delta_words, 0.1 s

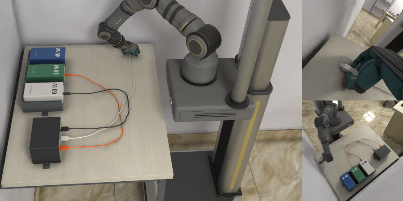R -32 1284 1605, 3 95 31, 100 0 -9, 4, tips 15 26 90, 15 48 91, 6 36 62. Base. Camera 1281, 3 70 71, 100 -5 0

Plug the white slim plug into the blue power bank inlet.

R down 1 tipaway 0 close 4t501508497i502493496m500500497
